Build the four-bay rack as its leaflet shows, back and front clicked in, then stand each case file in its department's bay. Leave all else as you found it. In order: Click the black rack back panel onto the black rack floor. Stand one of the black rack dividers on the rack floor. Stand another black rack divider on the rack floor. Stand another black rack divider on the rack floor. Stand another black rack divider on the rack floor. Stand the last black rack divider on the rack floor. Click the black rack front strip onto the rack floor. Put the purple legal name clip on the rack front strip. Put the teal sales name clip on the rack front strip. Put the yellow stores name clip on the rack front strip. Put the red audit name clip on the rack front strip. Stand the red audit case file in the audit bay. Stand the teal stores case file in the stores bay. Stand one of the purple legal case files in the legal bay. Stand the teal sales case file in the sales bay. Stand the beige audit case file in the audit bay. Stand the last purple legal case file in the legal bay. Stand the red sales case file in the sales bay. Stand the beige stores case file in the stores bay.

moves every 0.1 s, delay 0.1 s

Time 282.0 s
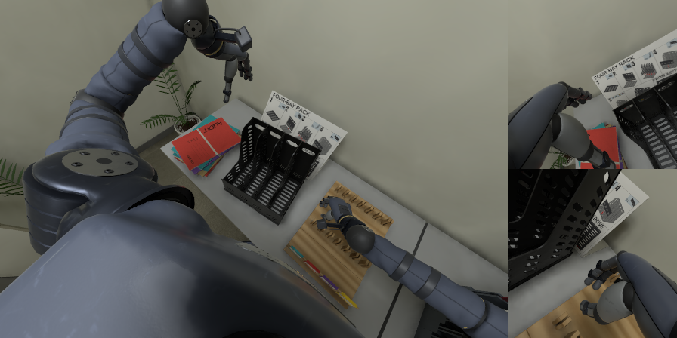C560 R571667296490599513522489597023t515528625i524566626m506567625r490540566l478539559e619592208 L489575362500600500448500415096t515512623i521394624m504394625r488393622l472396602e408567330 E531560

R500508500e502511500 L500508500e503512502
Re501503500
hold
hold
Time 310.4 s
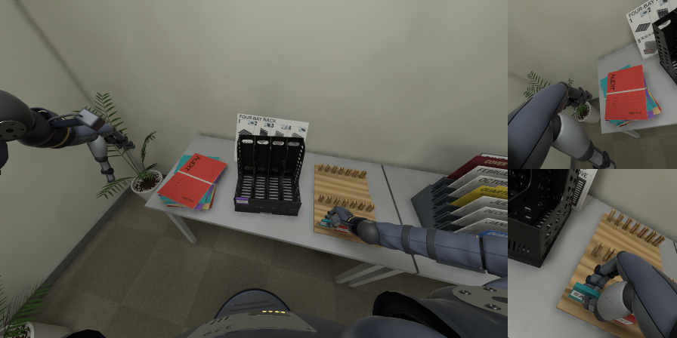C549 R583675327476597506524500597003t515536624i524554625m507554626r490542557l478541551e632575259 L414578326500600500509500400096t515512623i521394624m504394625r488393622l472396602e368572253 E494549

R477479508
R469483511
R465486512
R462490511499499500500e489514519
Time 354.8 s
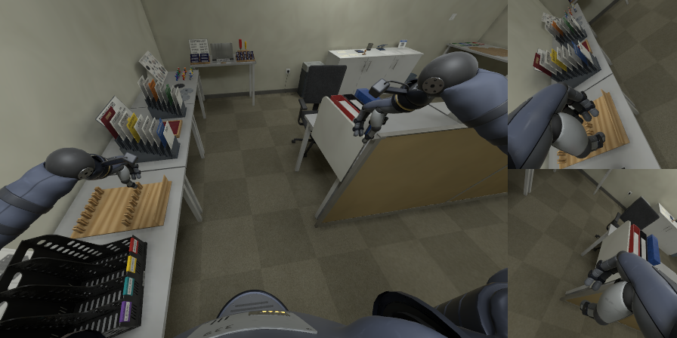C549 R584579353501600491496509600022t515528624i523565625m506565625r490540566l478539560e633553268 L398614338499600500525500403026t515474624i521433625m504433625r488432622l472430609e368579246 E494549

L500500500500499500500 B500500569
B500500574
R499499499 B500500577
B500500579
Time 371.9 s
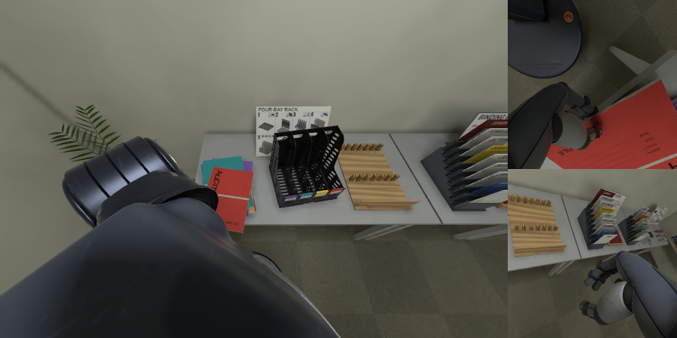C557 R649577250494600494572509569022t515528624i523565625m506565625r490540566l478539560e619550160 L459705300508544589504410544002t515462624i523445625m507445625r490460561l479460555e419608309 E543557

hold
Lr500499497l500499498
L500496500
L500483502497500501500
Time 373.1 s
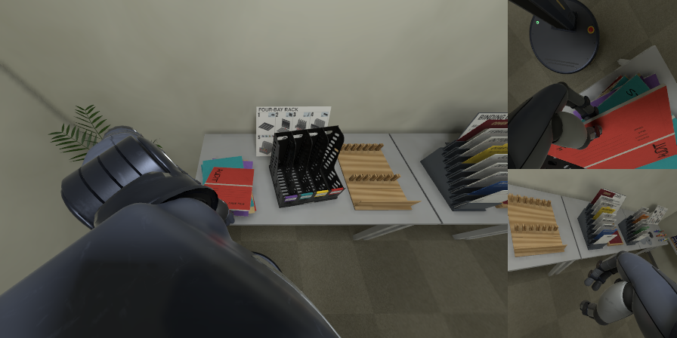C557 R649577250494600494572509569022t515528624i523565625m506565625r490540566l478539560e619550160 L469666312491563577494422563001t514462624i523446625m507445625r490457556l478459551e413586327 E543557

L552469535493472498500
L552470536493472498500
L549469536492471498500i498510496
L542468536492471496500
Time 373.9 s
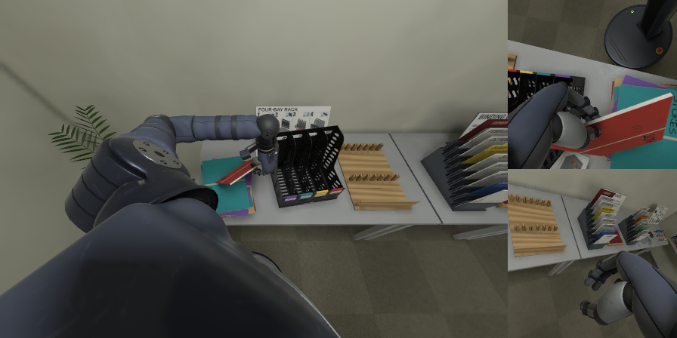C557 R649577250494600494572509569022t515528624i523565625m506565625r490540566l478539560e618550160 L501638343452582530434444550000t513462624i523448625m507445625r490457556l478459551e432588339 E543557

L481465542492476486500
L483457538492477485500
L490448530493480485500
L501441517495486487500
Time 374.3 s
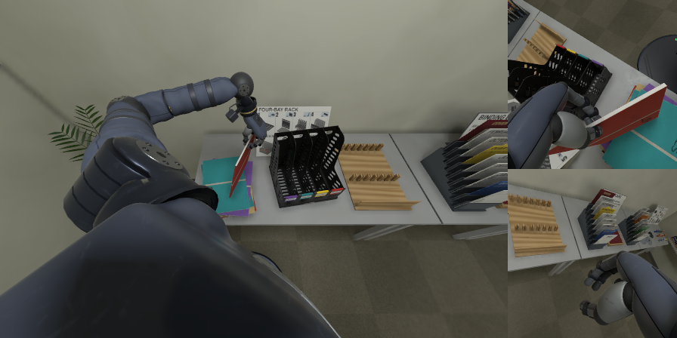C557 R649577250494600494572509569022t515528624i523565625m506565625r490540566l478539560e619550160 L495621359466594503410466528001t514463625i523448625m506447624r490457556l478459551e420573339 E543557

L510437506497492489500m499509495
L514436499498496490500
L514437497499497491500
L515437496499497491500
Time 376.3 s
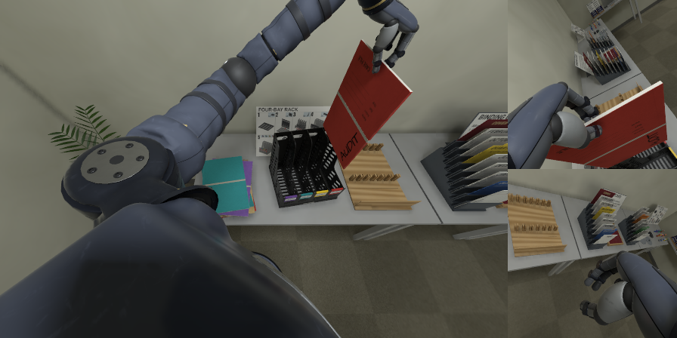C557 R649577250494600494572509569022t515528624i523565625m506565625r490540566l478539560e618550160 L585555362512599493401511487000t515462625i523446625m506446624r490457556l478459551e490556350 E543557

L528503502501497498500
L512501502
L501501502
L498500501
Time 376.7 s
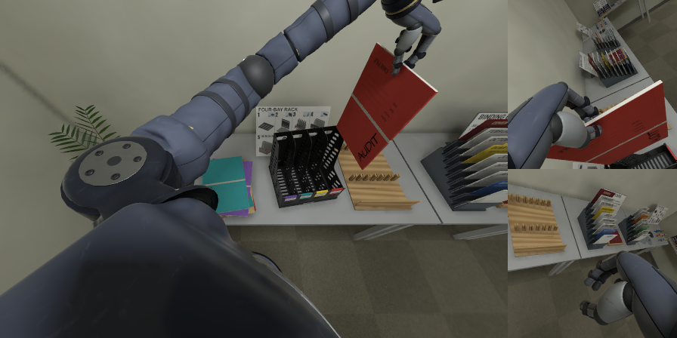C557 R649577250494600494572509569022t515528624i523565625m506565625r490540566l478539560e618550160 L596556362513599494402512484000t515462625i523446625m506446624r490457556l478459551e501553346 E543557

hold
hold
L500501499499500499500
L499502499498500497500
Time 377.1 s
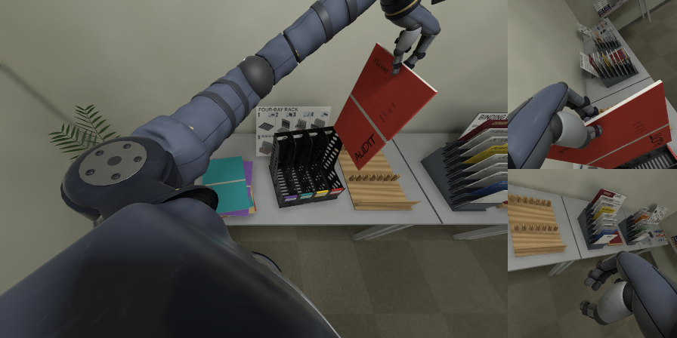C557 R649577250494600494572509569022t515528624i523565625m506565625r490540566l478539560e619550160 L596556362514599494402513484000t515462625i523446625m506446624r490457556l478459551e501554346 E543557

L498505500498501497500
L497509501498501498500
L497520503e491513502
L498529505499500499500e490517502
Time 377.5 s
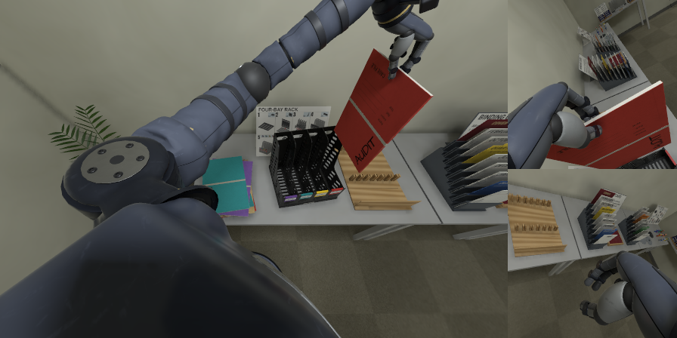C557 R649577250494600494572509569022t515528624i523565625m506565625r490540566l478539560e619550160 L596560362517598491403516484000t515462625i523446625m506446624r490457556l478459551e499557347 E543557

L499536505e489520501
L498539505e491523499
L497542504e490525498
L497543504e490524497
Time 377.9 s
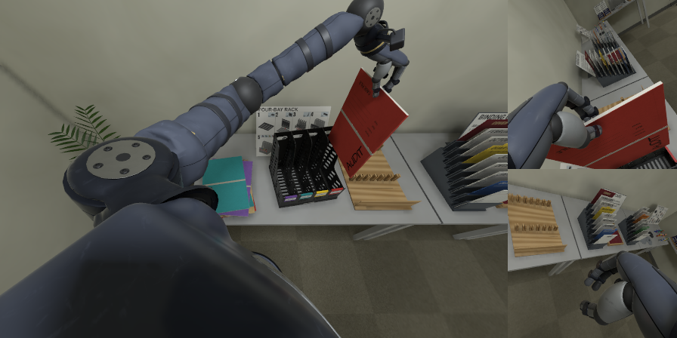C557 R649577250494600494572509569022t515528624i523565625m506565625r490540566l478539560e618550160 L595576365518598490403516484000t515462625i523446625m506446624r490457556l478459551e494566347 E543557

L496535507e492517498
L496525511
L496521511
L497521509
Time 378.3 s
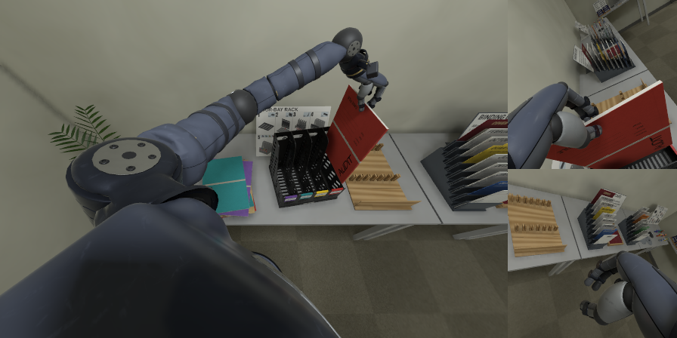C557 R649577250494600494572509569022t515528624i523565625m506565625r490540566l478539560e619550160 L594591368518598490403516484000t515462625i523446625m506446624r490457556l478459551e491574346 E543557

L498523505
L498525501
L498525499
L498524498
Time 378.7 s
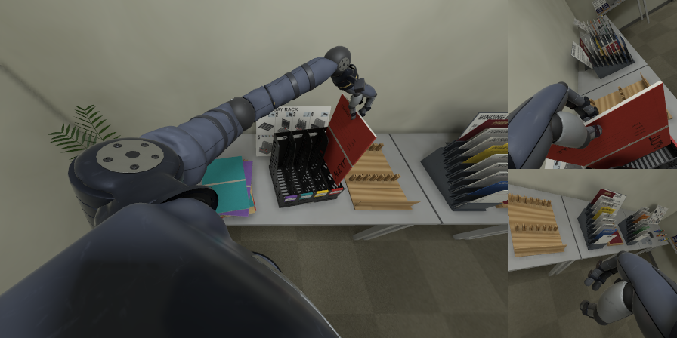C557 R649577250494600494572509569022t515528624i523565625m506565625r490540566l478539560e619550160 L593602370518598490403516484000t515462625i523446625m506446624r490457556l478459551e490578345 E543557

L499522497
L500518496
L500509497
hold
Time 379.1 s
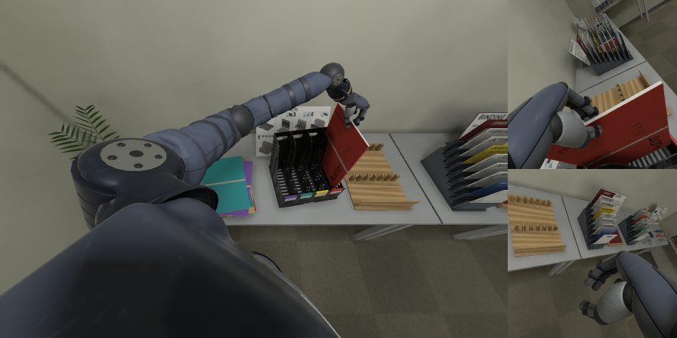C557 R649577250494600494572509569022t515528624i523565625m506565625r490540566l478539560e619550160 L593611369518598490403516484000t515462625i523446625m506446624r490457556l478459551e488583343 E543557

L499499500
L499499500
hold
Lt502474488m499509495
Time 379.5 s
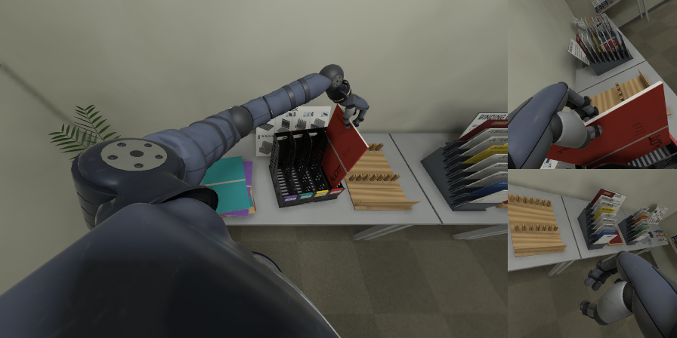C557 R649577250494600494572509569022t515528624i523565625m506565625r490540566l478539560e619550160 L593611369518598490403516484000t515462625i523446625m506446624r490457556l478459551e488584343 E543557

L499505500
L499515499501500501500
L499523498
L499527498500500501500
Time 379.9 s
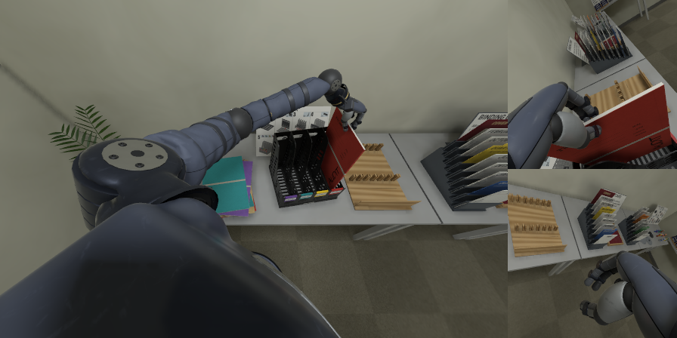C557 R649577250494600494572509569022t515528624i523565625m506565625r490540566l478539560e619550160 L592616369517598491402515484000t514461624i523446625m505445625r490457556l478459551e488585342 E543557

L499525499
L499518499
L499514499
L499511499
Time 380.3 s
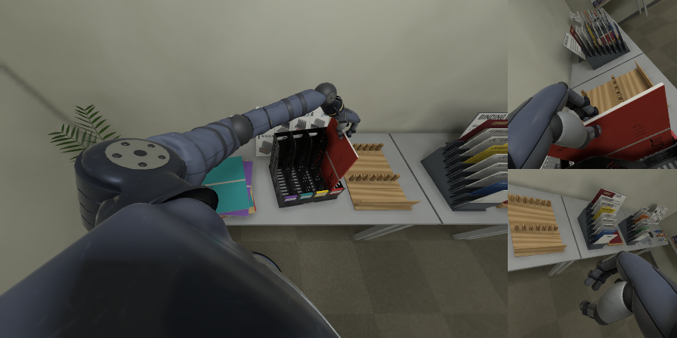C557 R649577250494600494572509569022t515528624i523565625m506565625r490540566l478539560e618550160 L592626369516598491402514484000t514461624i523446625m505445625r490457556l478459551e488589340 E543557

L499510499
L499510499t503475489
L499511500
L499513500
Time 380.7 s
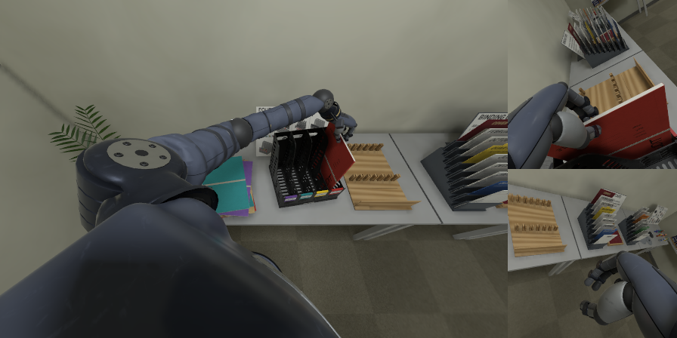C557 R649577250494600494572509569022t515528624i523565625m506565625r490540566l478539560e619550160 L592631368516598491402515484000t514461624i523446625m505445625r490457556l478459551e488591339 E543557

L499511500t501487496i499506498m500505498
L499505500t500500499i500500501m500501500
Lt500501500i500498500m500498500
L499502500t500502500i500497500m500497500
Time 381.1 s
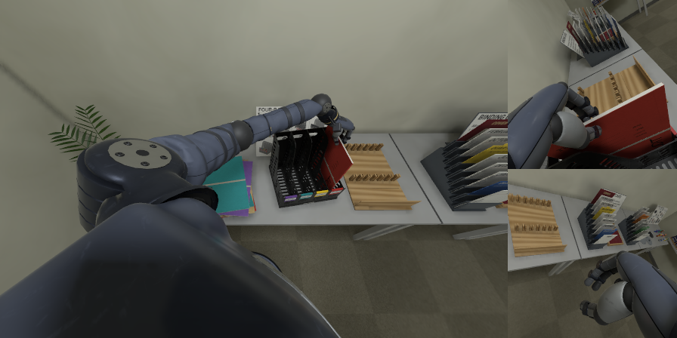C557 R649577250494600494572509569022t515528624i523565625m506565625r490540566l478539560e619550160 L592634369516598491402515484003t513463624i523445626m505445625r490457556l478459551e488592338 E543557

Lt500503500i500496499m500496500
Lt501505500i500495500m500495500r500501502l500501501
Lt501504500m501497500r500504503l501503503
Lr500501505l500502505
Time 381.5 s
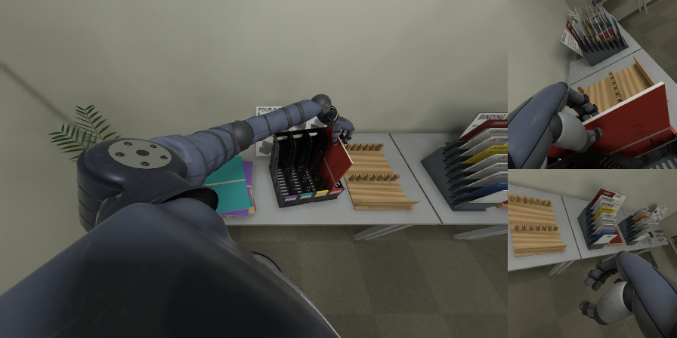C557 R649577250494600494572509569022t515528624i523565625m506565625r490540566l478539560e619550160 L592635369516598491402515484011t514467624i523441625m505440625r490458556l478459551e488592338 E543557

Li501499500r500501504
Lt501500500r500500507l500500503
Lr500501505
Lr500500504l501500502
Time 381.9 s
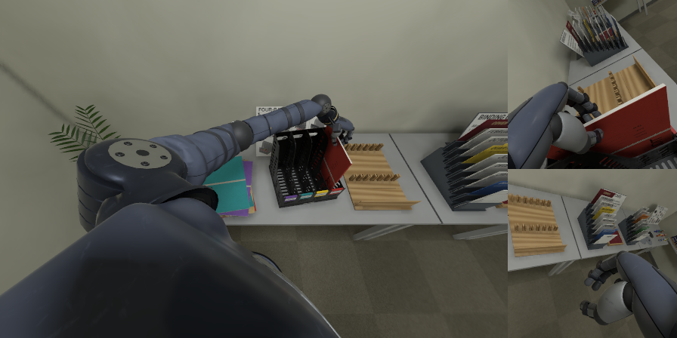C557 R649577250494600494572509569022t515528624i523565625m506565625r490540566l478539560e619550160 L592635369516598491402515484014t515468624i524439626m506439625r490460563l478461556e488592338 E543557

hold
Lr500500501l501500502
Ll500500502
L500493500
L500480500
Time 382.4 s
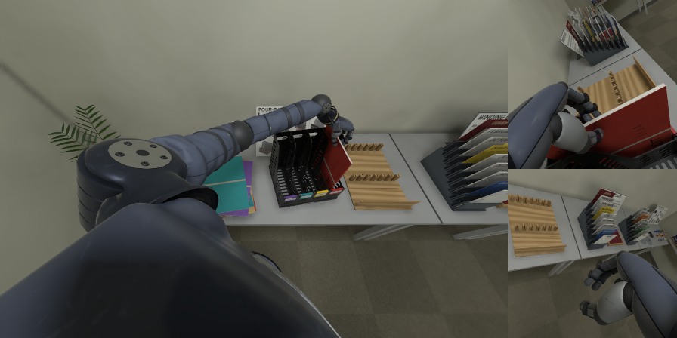C557 R649577250494600494572509569022t515528624i523565625m506565625r490540566l478539560e619550160 L592635368516598491402514484014t515468624i524439626m506439625r490460566l479461559e488592338 E543557

L498471500t500508500i500492500m501491500e494489509
L493468500500499500500t500515500i500484500m501484500
L480473499500496500500
L462481499500492500500t500509500
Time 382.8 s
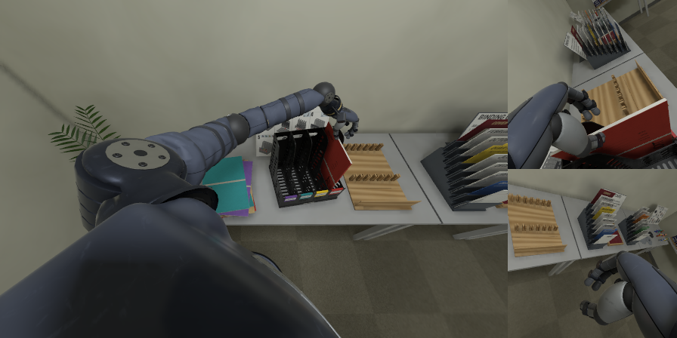C557 R649577250494600494572509569022t515528624i523565625m506565625r490540566l478539560e618550160 L589623369516598491403515483034t515477625i524428626m506428625r490460566l479461559e485589341 E543557

L447489499500488500500
L438492499499486500500
L434496501499485501500
L434504504499484502500
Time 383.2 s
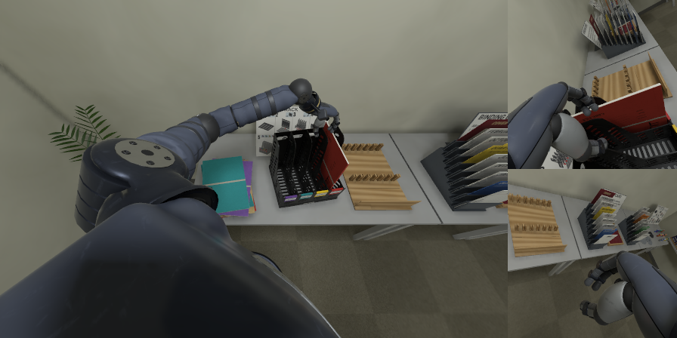C557 R649577250494600494572509569022t515528624i523565625m506565625r490540566l478539560e619550160 L566618368518598495408515465045t515483625i524423626m507423625r490460566l479461559e463591344 E543557

L438514507498483503500
L442523511498483503500
L445531514498483504500
L447536516497483504500
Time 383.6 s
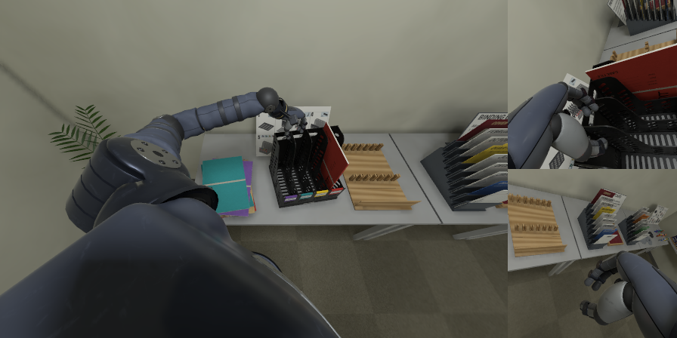C557 R649577250494600494572509569022t515528624i523565625m506565625r490540566l478539560e619550160 L539625373515599497419511442045t515483625i524423626m507423625r490460566l479461559e437589340 E543557

L448537517497483504500
L449538517498483505500
L450538517498483505500
L452536517498483504500
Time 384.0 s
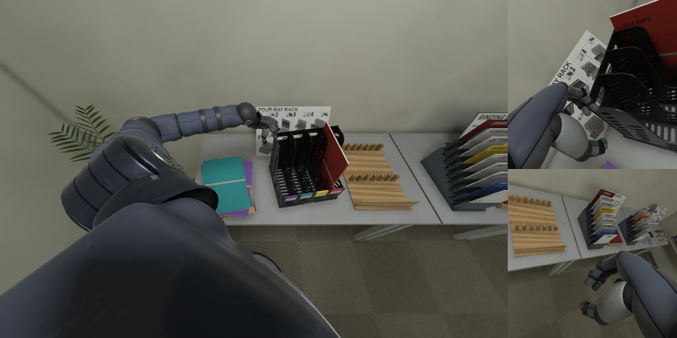C557 R649577250494600494572509569022t515528624i523565625m506565625r490540566l478539560e619550160 L516641380510599497437504423045t515483625i524423626m507423625r490460566l479461559e422586335 E543557

L452536516498484503500e484493492
L452536516497484503500
L451536517496484503500
L451537517496483503500
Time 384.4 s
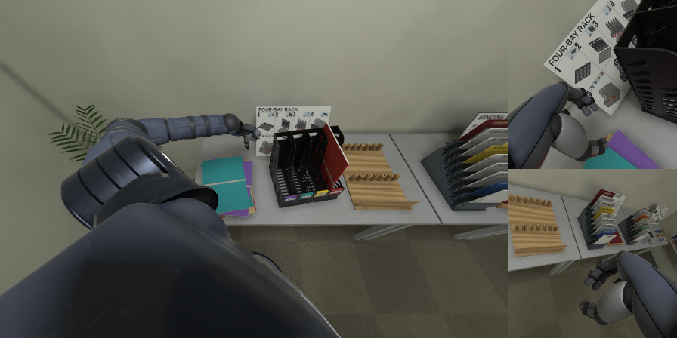C557 R649577250494600494572509569022t515528624i523565625m506565625r490540566l478539560e619550160 L495657387507600494458498409045t515483625i524423626m507423625r490460566l479461559e415583331 E543557

L450537517497483503500
L449537517497483503500
L451538516496483502500
L454538515497484502500
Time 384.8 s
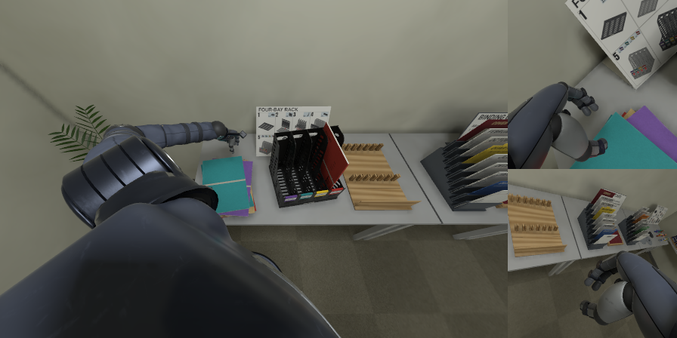C557 R649577250494600494572509569022t515528624i523565625m506565625r490540566l478539560e619550160 L473674395505599490482491402045t515483625i524423626m507423625r490460566l479461559e413586327 E543557

L463537512498488502500
L476534509498492502500
L487532505499495501500
L495529502
